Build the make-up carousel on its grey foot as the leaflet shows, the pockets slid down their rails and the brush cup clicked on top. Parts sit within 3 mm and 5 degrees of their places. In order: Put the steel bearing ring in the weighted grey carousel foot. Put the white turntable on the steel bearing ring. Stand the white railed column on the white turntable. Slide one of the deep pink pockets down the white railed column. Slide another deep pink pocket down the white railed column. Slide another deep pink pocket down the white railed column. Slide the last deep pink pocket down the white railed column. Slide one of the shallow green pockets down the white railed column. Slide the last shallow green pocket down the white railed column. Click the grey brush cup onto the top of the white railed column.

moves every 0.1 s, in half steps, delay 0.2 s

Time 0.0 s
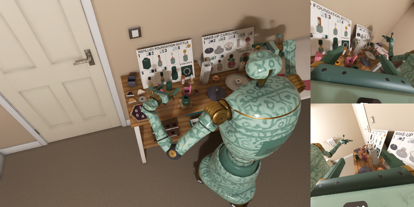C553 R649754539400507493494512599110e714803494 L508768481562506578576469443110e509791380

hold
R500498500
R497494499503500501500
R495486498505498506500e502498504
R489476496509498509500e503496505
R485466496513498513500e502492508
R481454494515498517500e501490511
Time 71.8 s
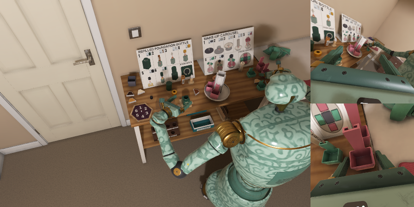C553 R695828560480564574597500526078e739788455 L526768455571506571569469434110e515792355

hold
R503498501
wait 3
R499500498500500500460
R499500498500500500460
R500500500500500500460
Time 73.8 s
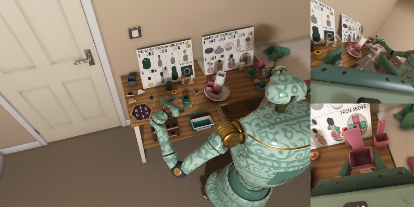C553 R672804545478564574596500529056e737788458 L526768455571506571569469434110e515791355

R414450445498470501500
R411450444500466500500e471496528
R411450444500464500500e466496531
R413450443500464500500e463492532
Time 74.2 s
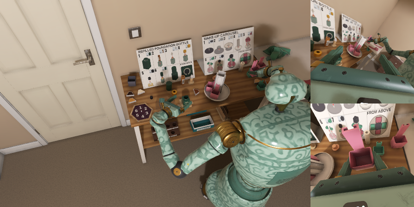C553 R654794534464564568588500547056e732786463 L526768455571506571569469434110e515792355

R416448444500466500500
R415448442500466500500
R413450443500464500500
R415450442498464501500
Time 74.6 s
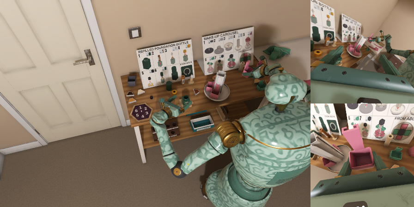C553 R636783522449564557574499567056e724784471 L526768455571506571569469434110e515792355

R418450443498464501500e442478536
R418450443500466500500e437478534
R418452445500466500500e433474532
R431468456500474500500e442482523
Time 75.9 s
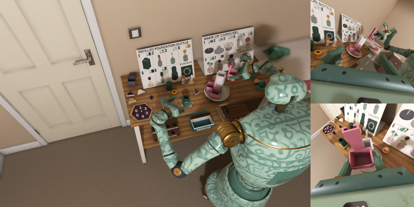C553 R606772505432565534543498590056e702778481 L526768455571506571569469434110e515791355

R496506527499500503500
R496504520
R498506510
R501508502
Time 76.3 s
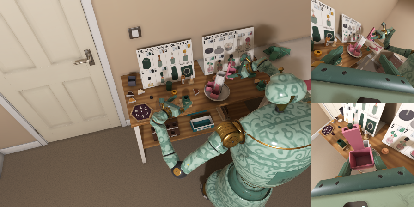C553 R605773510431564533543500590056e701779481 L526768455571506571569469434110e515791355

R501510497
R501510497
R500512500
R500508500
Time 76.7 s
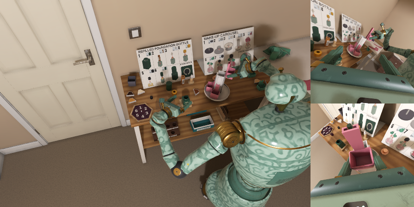C553 R605774510431564533543500590056e702780480 L526768455571506571569469434110e515791355

hold
hold
R501524497
R502550499
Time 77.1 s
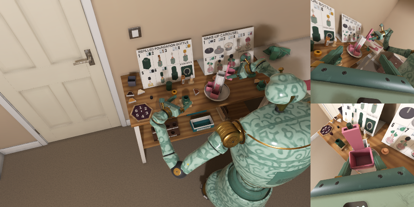C553 R605776511431564533543500590056e702781480 L526768455571506571569469434110e515791355

R502576499e508552467
R502590499e509558460
R499600498e510558457
R501600497500500500500e510552457
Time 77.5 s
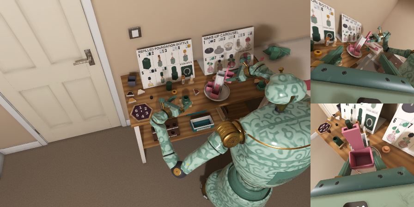C553 R605788511431564533543500590056e703791474 L526768455571506571569469434110e515791355

R501600497e510546457
R501594497e509538460
R501574497e504528469
R501552497e503520479
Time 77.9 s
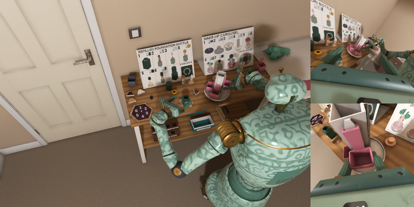C553 R604809511431564533543500590056e705800465 L526768455571506571569469434110e515791355

R502532499e500512487
R502520499
R502510499
hold
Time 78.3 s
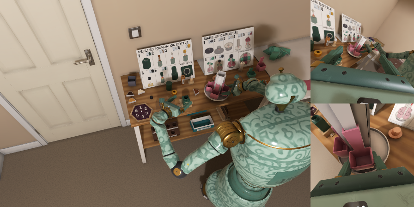C553 R604820511431564533543500590056e706804462 L526768455571506571569469434110e515791355

hold
R500502500499500498523
R499500498500500500500
R497498486500504500500
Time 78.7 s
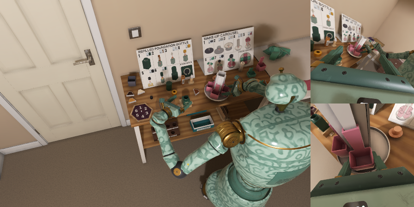C553 R604820511430564533543500590056e706804461 L526768455571506571569469434110e515791355

R495496473500508500500
R495496467500514500500
R496498466500520500500
R494498465500522500500
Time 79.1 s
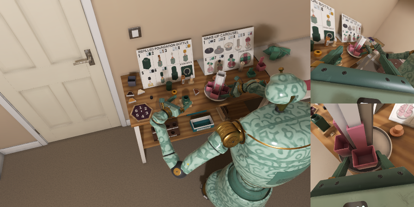C553 R604820507432564536547500588079e705806459 L526768455571506571569469434110e515791355

R491498464500524500500
R484496463500526500500e454534458
R479496463500526500500
R471498465500524500500
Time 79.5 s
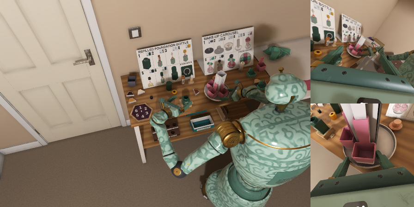C553 R602820500439564547561500579079e699812451 L526768455571506571569469434110e515791355

R467498470502524499500
R462498474502526499500
R460498478500524500500
R460498487500522500500
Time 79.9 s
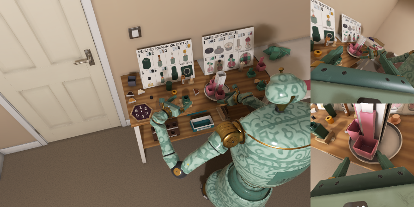C553 R596819494448563558574500567079e686817443 L526768455571506571569469434110e515791355

R464498496500520500500
R470500499500516500500
R476500501500512500500
R485500501500508500500
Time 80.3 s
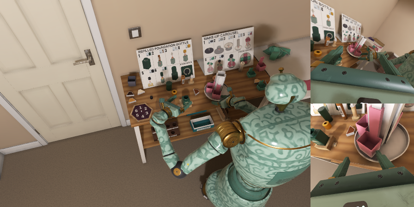C553 R588819492459563565585500553079e673817439 L526768455571506571569469434110e515791355

R491498500500506500500
R496498500
hold
hold
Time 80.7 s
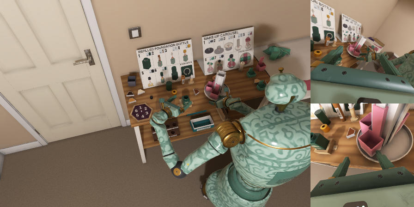C553 R585819492462564567587500549079e669816438 L526768455571506571569469434110e515791355

hold
R510484484500498500505
R524468472500500500500
R548458485500502500500
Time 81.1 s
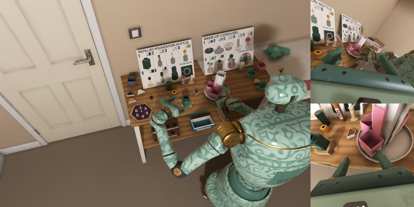C553 R585819492462564567587500549079e669816437 L526768455571506571569469434110e515791355

R570458514502504499500
R582468544502506499500
R586478564500508500500e541504515
R589482574500510500500
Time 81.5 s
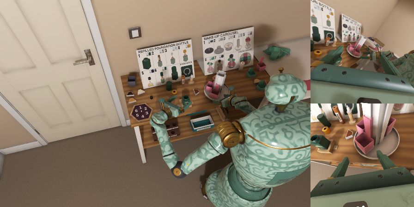C553 R596811491463563568588500548084e674818436 L526768455571506571569469434110e515791355

R590482576500510500500
R590482576503508501500
R587484575503508501500
R586484573502508499500
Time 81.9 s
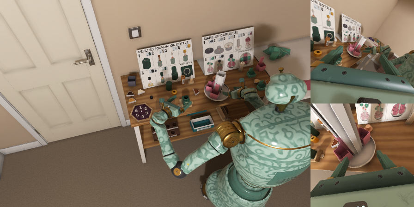C553 R617807508467563571591500542084e685818441 L526768455571506571569469434110e515791355

R588484572502508499500e548486529
R589490574500508500500e551486526
R589494574501508502500e555482524
R589500574503510501500
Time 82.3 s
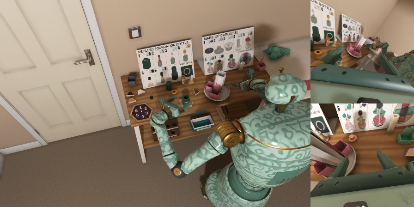C553 R633804522471562573593500538084e696815448 L526768455571506571569469434110e515791355

R588506572503510501500
R588512572502508499500e555478515
R586514573502508499500e547480514
R585516571501508502500e543478514
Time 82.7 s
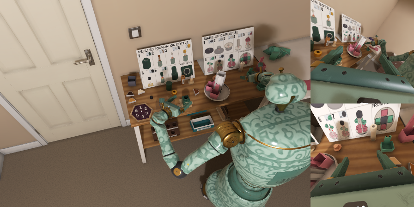C553 R652805538475562575595500531084e708810452 L526768455571506571569469434110e515791355

R588518572501508502500e539478514
R588518572503508501500e532476515
R585518571502508499500e527474518
R585516571502508499500e522472520
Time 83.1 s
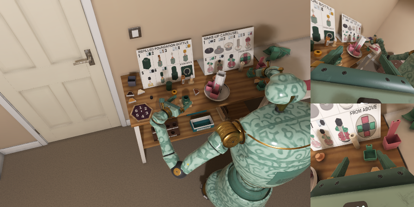C553 R673809555480561577597500526084e716805455 L526768455571506571569469434110e515792355

R581516567502508499500e516474523
R565514553e510478520
R548510538500504500500
R526504520
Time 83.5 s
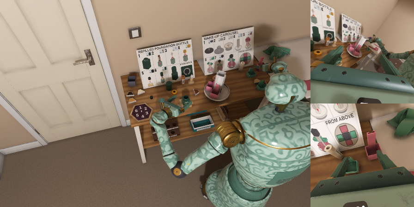C553 R689812569484561578598500521084e720800460 L526768455571506571569469434110e515792355

hold
hold
hold
hold
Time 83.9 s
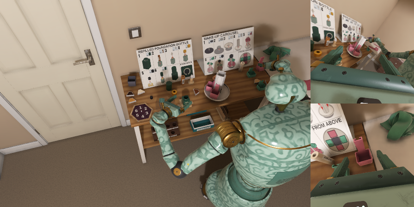C553 R693813572484560578598500520084e720798461 L526768455571506571569469434110e515791355

hold
R497500499
hold
hold
hold
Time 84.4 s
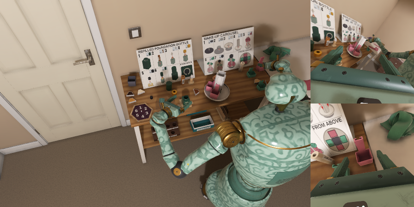C553 R692813572484561578598500520084e720798461 L526768455571506571569469434110e515791355

R499516507
R499536516503500501500
R497554524
R496560527e490490516
R497550524e500482518
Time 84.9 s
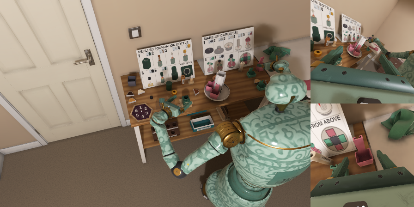C553 R692818574484560579598500520084e718798462 L526768455571506571569469434110e515791355

R502534517e504482516
Re502490508
R500504500
hold
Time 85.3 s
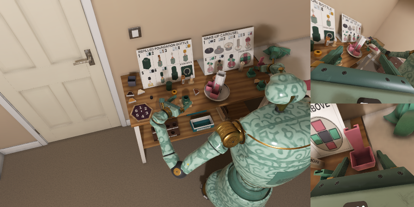C553 R691828579484560579598500520084e718795465 L526768455571506571569469434110e515791355

hold
hold
hold
R502498499
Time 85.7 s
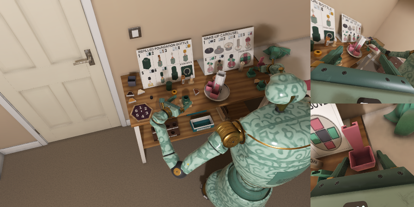C553 R691828579484560579598500520084e718795465 L526768455571506571569469434110e515791355

R503498501
hold
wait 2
R500498500500500500460
R500498500500500500460
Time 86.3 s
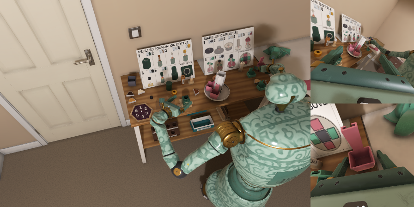C553 R692828579484560579598500520084e718795465 L526768455571506571569469434110e515791355

R499498498500500500460
R499498498500500500490
R500486500500500500490
R500462500500500500490
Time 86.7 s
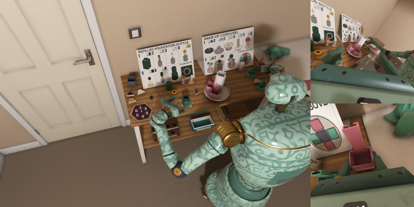C553 R691827579484560579598500520056e718795465 L526768455571506571569469434110e515791355

R490436489500496500500
R470416472500488500500
R452410457500480500500
R438414448500476500500
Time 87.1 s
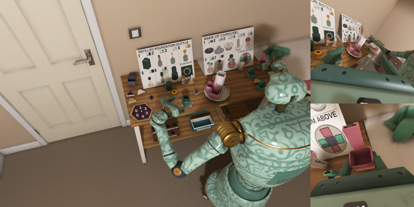C553 R689816577482560578597500523056e721793465 L526768455571506571569469434110e515791355

R430426441498476501500
R425436435498474501500e512496496
R419444429498474501500e505500497
R416452426500474500500e502500499
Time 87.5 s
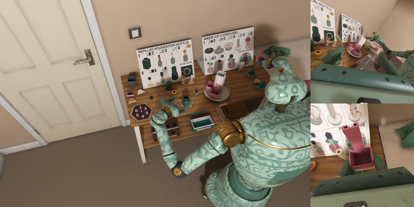C553 R673799563467560573591499541056e726791464 L526768455571506571569469434110e515791355

R415456424500474500500e497498504
R415460424498474501500e493498508
R415460424498474501500e488496513
R414458422500474500500e483494515
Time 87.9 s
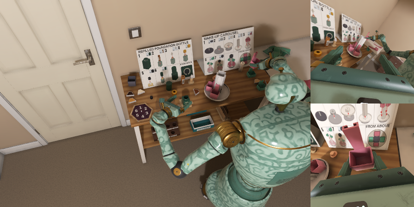C553 R657791549456560567584499555056e725791465 L526768455571506571569469434110e515791355

R414458422500474500500e476492519
R414458422498474501500e471490523
R414460422498474501500e466490526
R415458424500474500500e461488529
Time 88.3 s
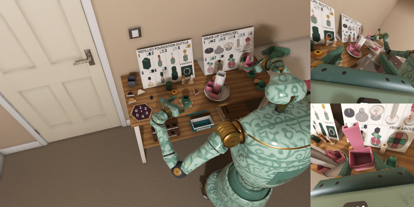C553 R637781531444560557571499571056e721790468 L526768455571506571569469434110e515791355

R416458422500474500500e454484530
R416458422500474500500e450482530
R418458422500476500500e446480530
R420460426498476501500e441478530
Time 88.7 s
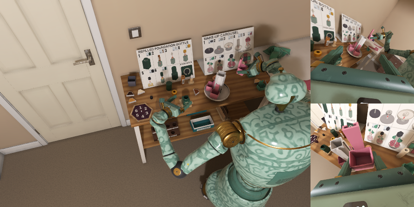C553 R622774517436560547559499581056e711787475 L526768455571506571569469434110e515791355

R430474441498480501500
R444500470500488500500
R466512490500494500500
R486508498
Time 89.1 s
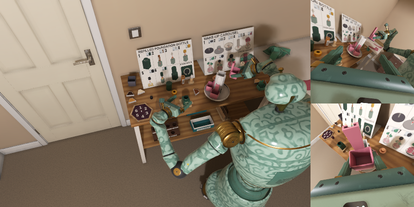C553 R607769505430561538547499588056e700784479 L526768455571506571569469434110e515792355

hold
R502500499
hold
hold
R498502510501498502500
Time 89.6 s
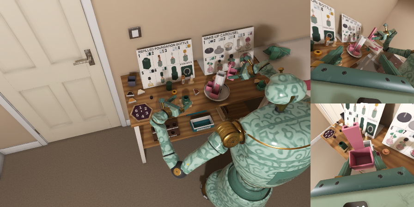C553 R605771505430560537546499589056e699784479 L526768455571506571569469434110e515792355

R496506520499498503500
R497508524499498503500
R497508521499498503500
R499508512
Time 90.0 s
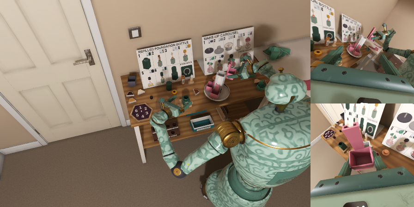C553 R604772509428560536545500589056e699785478 L526768455571506571569469434110e515792355

R502506504
R502508499
R501510497
R499512498
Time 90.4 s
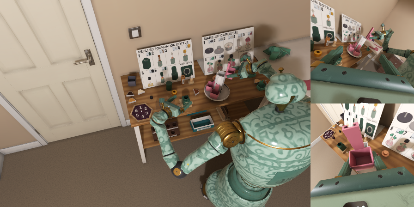C553 R604774510428559536545501589056e699787477 L526768455571506571569469434110e515792355

R500510500
R500506500
hold
hold
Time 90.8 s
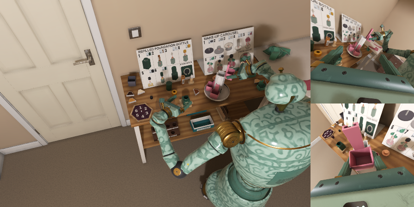C553 R604776510428559536545501589056e699788477 L526768455571506571569469434110e515792355

hold
R502524499e500520487
R502550499e504536473
R501576497e510548462
R501590497e513550455
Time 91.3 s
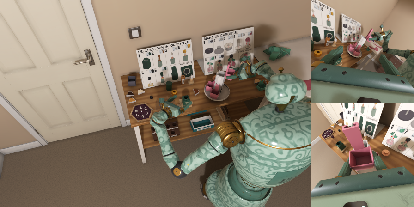C553 R604780510428560535545501590056e700792474 L526768455571506571569469434110e515791355

R501600497e513552451
R499600498e511546452
R502600499e511540454
R502594499500500500500e510534457
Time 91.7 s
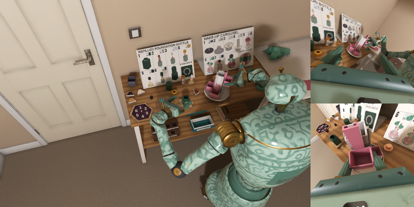C553 R604799510428559535545501590056e703802464 L526768455571506571569469434110e515791355

R501574497e506524468
R501552497e503516479
R501534497
R501522497
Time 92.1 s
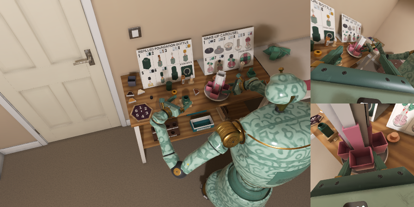C553 R604816510428559536545500589056e704808457 L526768455571506571569469434110e515791355

hold
hold
hold
R500502500500500500521
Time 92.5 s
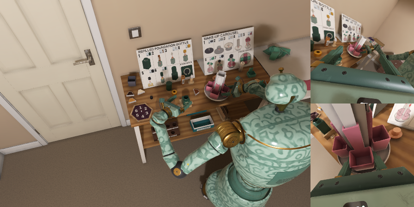C553 R604820510428559536545500589056e704809456 L526768455571506571569469434110e515791355

R502496499e509492509
R514484493e528482515
R534470487e542478512
R557462480500504500500
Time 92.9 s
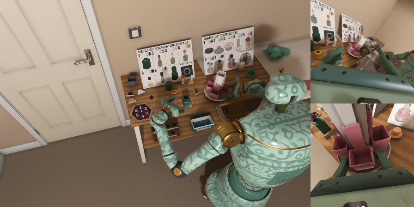C553 R605819510428559536545500589077e707807457 L526768455571506571569469434110e515792355

R576458482499510498500
R588472496496520497500
R595488515496528496500e558488477
R595502524495534494500e551492472
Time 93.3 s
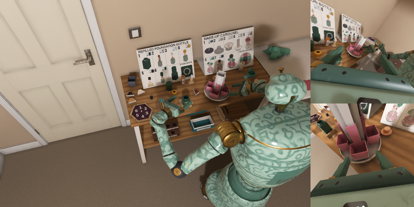C553 R622812507432560543554500584077e720803455 L526768455571506571569469434110e515791355

R596504526496536493500e546490472
R596504526496536493500e546488475
R596506526495536494500e544486476
R597506527495538494500e540484478
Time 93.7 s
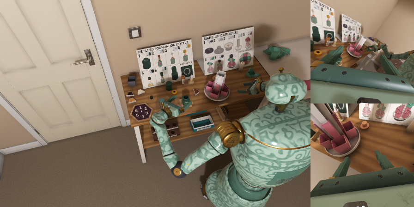C553 R642813513447564556573501568077e730801450 L526768455571506571569469434110e515791355

R596504526495538494500e538482478
R598504525494536496500e537482479
R598506525494536496500
R595506524494536496500
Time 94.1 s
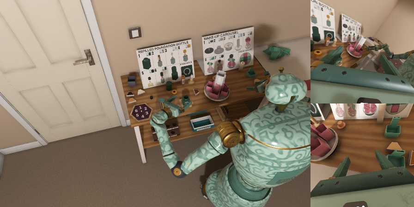C553 R660813517463568563587501550077e739797445 L526768455571506571569469434110e515791355

R589504520496534496500
R573504515496528496500e519486488
R553502511496520497500e510492493
R528500506
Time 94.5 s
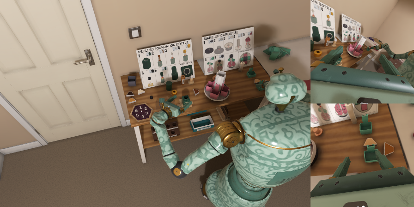C553 R678815521480571567596501528077e745793442 L526768455571506571569469434110e515791355

R510500502499504498500
hold
hold
R499516507500500500492
